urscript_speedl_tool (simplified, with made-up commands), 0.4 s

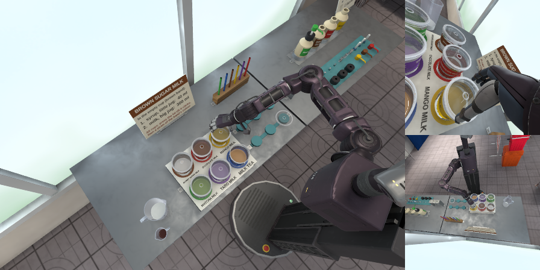R 109 1009 437, -1 100 0, -100 -1 0, 78, tips 13 -6 104, 18 83 105, 3 86 105, -10 84 102, -24 85 87. Base. Camera 1186, 2 93 38, 100 -2 0

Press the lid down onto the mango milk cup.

speedl(in_tool([0.000, 0.001, 0.015, 0.00, 0.00, 0.00]), a=5)
rq_move(34)
set_thumb([-0.001, 0.019, 0.003])
set_index([0.001, -0.009, 0.002])
set_middle([0.000, -0.009, 0.001])
set_ring([0.000, 0.000, 0.000])
set_little([0.000, -0.004, 0.001])
set_base([0.000, 0.000, 0.000])
